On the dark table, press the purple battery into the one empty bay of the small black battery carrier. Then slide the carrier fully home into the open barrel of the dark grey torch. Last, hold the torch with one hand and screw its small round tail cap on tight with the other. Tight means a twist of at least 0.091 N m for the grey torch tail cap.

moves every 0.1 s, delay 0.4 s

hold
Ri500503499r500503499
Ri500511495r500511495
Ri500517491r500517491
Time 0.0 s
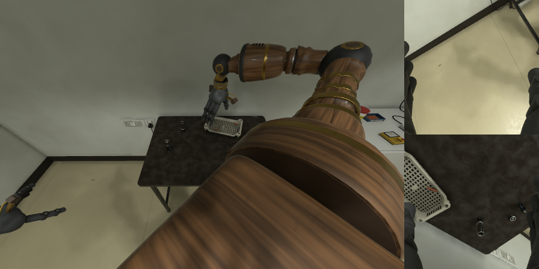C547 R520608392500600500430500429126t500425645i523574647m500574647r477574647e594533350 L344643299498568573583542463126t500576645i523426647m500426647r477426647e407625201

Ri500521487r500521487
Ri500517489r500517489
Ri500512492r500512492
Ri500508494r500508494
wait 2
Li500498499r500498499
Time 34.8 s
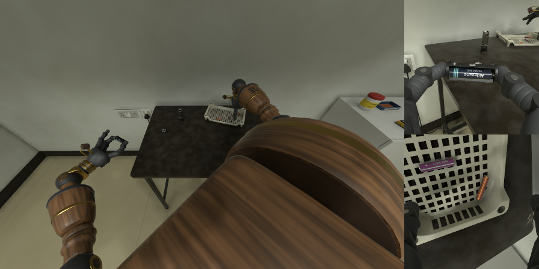C547 R562647451518592534527462589126t500427646i523599633m500573647r477601631e578591350 L401627363549500587587501451049t500534644i523419644m500467646r477419644e426618246

R492493497491469495500t500508499m500490499
R493497496491469495500t500506500m500489500
R493500497493469495500t500506500m500488500
R493503497493469496500t500506500m500487498
R492505497493469497500t500508499m500488493
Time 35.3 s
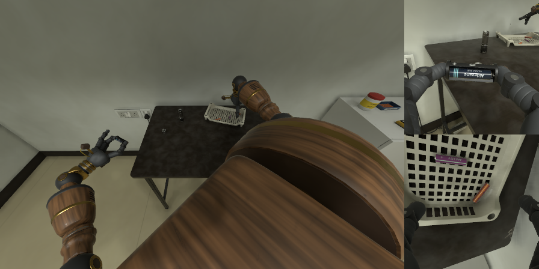C547 R559643450513595529491472595104t500438645i523599633m500560647r477601631e578590351 L401627363549500587587501451049t500534644i523419644m500467646r477419644e426618246

R493508496494469497500t500508499m500487487
R493510496495469498500t500509500m500488487
R494513497496471498500t500509497m500489491
R494514498497475499500t500510494m500490496
R496510498497483499500t500510490m500491498
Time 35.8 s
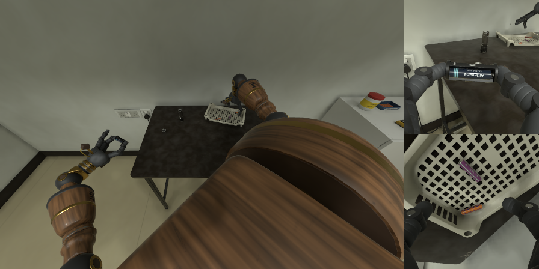C547 R555645448505598521436487576076t500447645i523599633m500540642r477601630e574590352 L401627363549500587587501451049t500534644i523419644m500467646r477419644e426618246

R498505498498490499500t500511487m500494499
R499502499t500511489m500494499
Rt500509493m500495500
Rt500507497
Rt500506500
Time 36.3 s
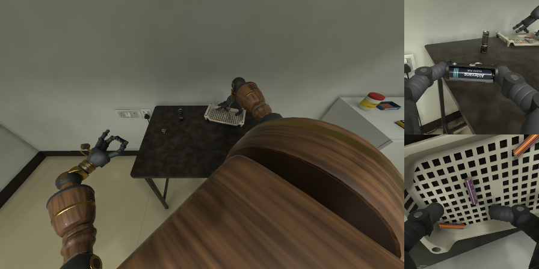C547 R552651446500599515410493542045t500461638i523599633m500524631r477601630e570592353 L401627363549500587587501451049t500534644i523419644m500467646r477419644e426618246

Rt500507501
hold
Rt500505500
Rt500499500m500499500
R500506500t500504497i500502498m500491496r500499500
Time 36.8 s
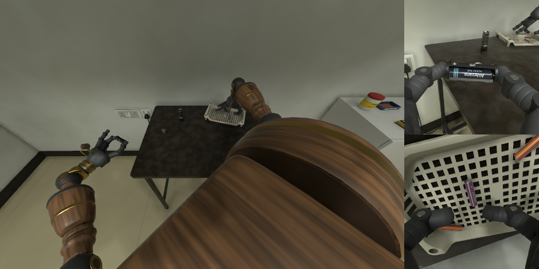C547 R551651446499599515409493540028t500473629i523599633m500519631r477601630e570592353 L401627363549500587587501451049t500534644i523419644m500467646r477419644e426618246

R499518500t500501499i500504497m500497499r500501499
R498524500t500507497i500502499m500491496r500499500
R499522500t500501501i500504496m500505502r500504496
R500516500m500505502r500504496
R500510500i500503497r500507494
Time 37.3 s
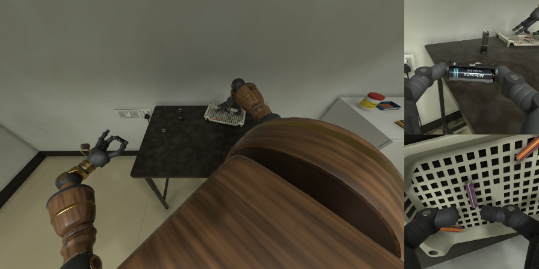C547 R551653446499599515409493540019t500478628i523598633m500514629r477600632e569593354 L401627363549500587587501451049t500534644i523419644m500467646r477419644e426618246

R500505500i500502498
R500504500r500504496
R500503500r500501499
hold
Ri500503498
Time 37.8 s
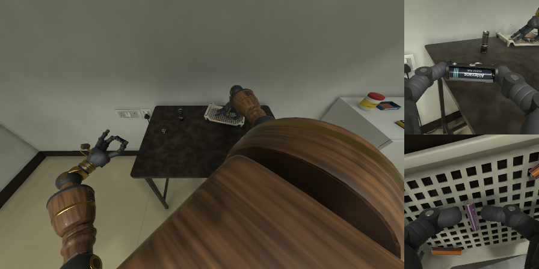C547 R551663446499599515409493540019t500480629i523599632m500517630r477600631e565595353 L401627363549500587587501451049t500534644i523419644m500467646r477419644e426618246

hold
Ri500504496
Rt500505500m500495500
hold
Rm500495500
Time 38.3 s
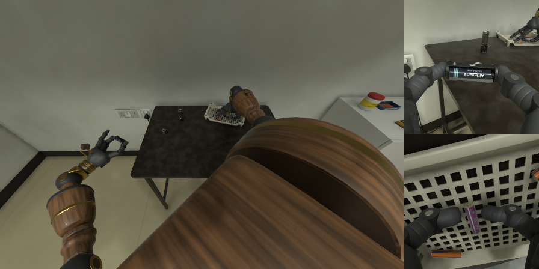C547 R551664446500599515409493540020t500480629i523599632m500518630r477603629e564596354 L401627363549500587587501451049t500534644i523419644m500467646r477419644e426618246

Rt500503500m500495500
Rt500503500m500495500
Rm500495500
Rt500503500m500495500
Rt500500499i500500501m500498498r500499501
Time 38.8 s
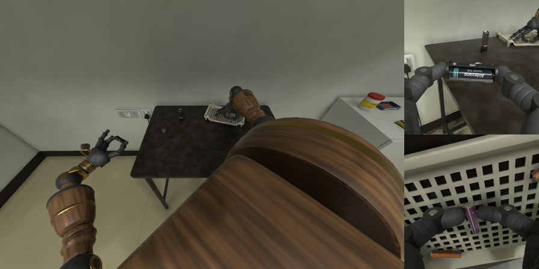C547 R551664446499599515409493540011t500484628i523602629m500513631r477603629e564596353 L401627363549500587587501451049t500534644i523419644m500467646r477419644e426618246

Rt500502498i500497503m500495496r500497503
Rt500503497i500494505m500493494r500494505
R500496500i500494505m500493496r500493505
R500489499t500504498i500494505m500493497r500493505
R500479499i500494505r500494505
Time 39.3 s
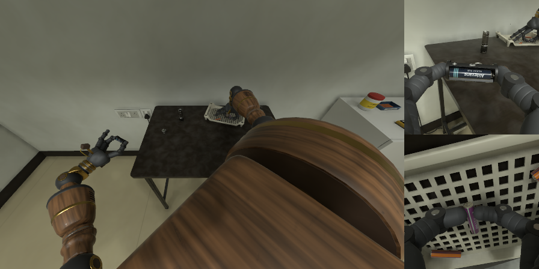C547 R551664446499599515409493540006t500486629i523602629m500509631r477602629e564596353 L401627363549500587587501451049t500534644i523419644m500467646r477419644e426618246

R501471500i500493505r500493504
R501473500t500505498i500493505r500493504
R500482500i500494504m500493496r500493504
R500492500i500494504r500493504
R500496500i500496502r500493504
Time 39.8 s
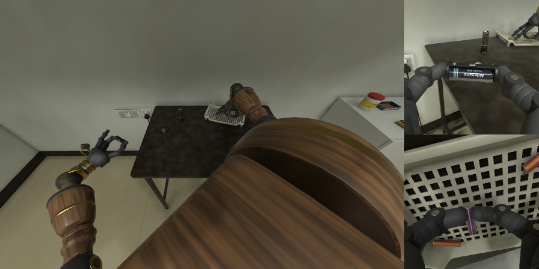C547 R551657446500599515409493540004t500486628i523594636m500508630r477594637e566595353 L401627363549500587587501451049t500534644i523419644m500467646r477419644e426618246

Rr500493504
hold
Ri500497502r500496502
R491498494500504503500t500509495i500498501m500485491r500502499 L501499498498503502500
R474493483500512507500t500515491i500499500m500477483 L501498496495509505500
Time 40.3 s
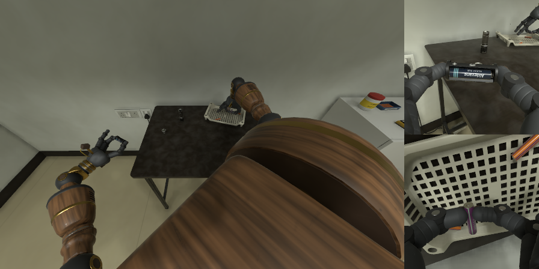C547 R551651446499599515409493540004t500487628i523585642m500508630r477582643e569592354 L401627363549500587587501451049t500534644i523419644m500467646r477419644e426618246

R462490474499517510500t500518488m500472477r500502499 L501497494492513507500
R458490471498519512500t500518487i500498501r500499500 L501497493491514507500
R458489472496519512500t500519487i500496502m500471476 L501498494491514507500
R459489473493518512500r500498501 L502498494491514508500
R458490473490518512500i500497501 L502498494492513508500
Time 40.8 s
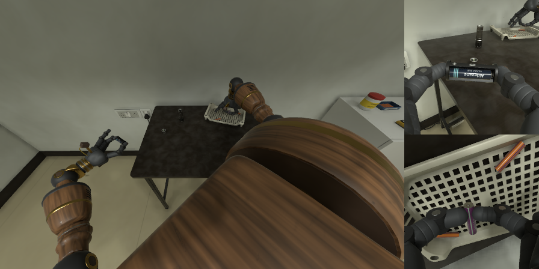C547 R543649442495599515415487551003t500487628i523583643m500508630r477581644e572593352 L401627362557507582582502443049t500534644i523419644m500467646r477419644e424616247

R458490473489519511500 L501498495492512507500
R458489473487519510500 L501498496494509505500
R459489473484518509500 L501498497496506503500
R459490474483517508500 L501500498498503502500
R458490474484517507500
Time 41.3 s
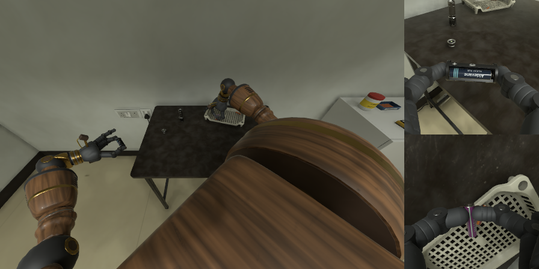C547 R520644426478597509442480579002t500488628i523579645m500508631r477579645e577595348 L403627358573528563565502424049t500534644i523419644m500467646r477419644e415604254

R458490473485518506500
R459490473486518506500
R459489473486517506500
R459490473485517506500
R459490473485517505500
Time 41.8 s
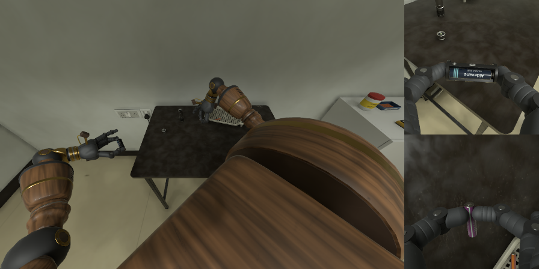C547 R497638411465593492474499597002t500488628i523578645m500508631r477578645e568601348 L403627357576534556559500419049t500534644i523419644m500467646r477419644e412598257

R459490473485517505500
R459490473485516504500
R459490473484515504500
R458490473483515503500
R458490474482515503500
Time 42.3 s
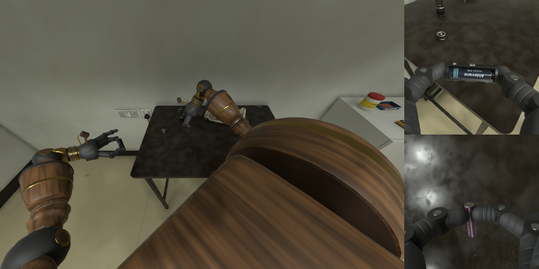C547 R474632396451585481506525597002t500488628i523578645m500508631r477578645e557609346 L403627357576534556559500419049t500534644i523419644m500467646r477419644e412598257

R459490473482514503500
R459490473482514502500
R459489473482513502500
R459490473482512502500
R459492473481512501500
